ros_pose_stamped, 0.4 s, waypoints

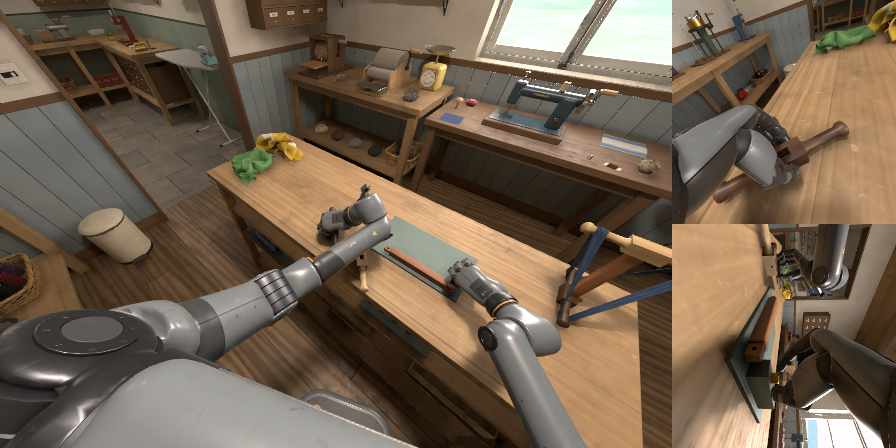R 550 -233 57, 79 -16 -59, 37 89 26, 11, tips 17 27 123, 25 66 125, 6 44 75, -13 40 66. L 633 190 24, 32 10 -94, 28 -96 -1, 30, tips 18 -23 124, 26 -69 125, 6 -68 124, -14 -67 121. Camera 125 23 631, 64 20 -74, 29 -96 0
right_pose: {position: {x: 0.5505, y: -0.2334, z: 0.0573}, orientation: {x: 0.232, y: 0.860, z: 0.029, w: 0.453}}
right_gripper: {position: 0.0110}
right_thumb: {thumb_x: 0.0167, thumb_y: 0.0274, thumb_z: 0.1235}
right_index: {index_x: 0.0252, index_y: 0.0658, index_z: 0.1247}
right_middle: {middle_x: 0.0056, middle_y: 0.0440, middle_z: 0.0748}
right_ring: {ring_x: -0.0131, ring_y: 0.0401, ring_z: 0.0665}
left_pose: {position: {x: 0.6335, y: 0.1903, z: 0.0241}, orientation: {x: -0.975, y: -0.139, z: -0.169, w: 0.028}}
left_gripper: {position: 0.0296}
left_thumb: {thumb_x: 0.0179, thumb_y: -0.0225, thumb_z: 0.1236}
left_index: {index_x: 0.0255, index_y: -0.0691, index_z: 0.1248}
left_middle: {middle_x: 0.0056, middle_y: -0.0682, middle_z: 0.1244}
left_ring: {ring_x: -0.0144, ring_y: -0.0672, ring_z: 0.1211}

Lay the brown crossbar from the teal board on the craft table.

right_pose: {position: {x: 0.5510, y: -0.2337, z: 0.0540}, orientation: {x: 0.233, y: 0.861, z: 0.029, w: 0.452}}
right_gripper: {position: 0.0018}
right_thumb: {thumb_x: 0.0167, thumb_y: 0.0332, thumb_z: 0.1235}
right_index: {index_x: 0.0240, index_y: 0.0594, index_z: 0.1247}
right_middle: {middle_x: 0.0056, middle_y: 0.0437, middle_z: 0.0745}
right_ring: {ring_x: -0.0131, ring_y: 0.0401, ring_z: 0.0666}
left_pose: {position: {x: 0.6338, y: 0.1904, z: 0.0219}, orientation: {x: -0.976, y: -0.138, z: -0.167, w: 0.027}}
left_gripper: {position: 0.0443}
left_thumb: {thumb_x: 0.0169, thumb_y: -0.0138, thumb_z: 0.1236}
left_index: {index_x: 0.0266, index_y: -0.0781, index_z: 0.1248}
left_middle: {middle_x: 0.0056, middle_y: -0.0772, middle_z: 0.1243}
left_ring: {ring_x: -0.0154, ring_y: -0.0788, ring_z: 0.1208}
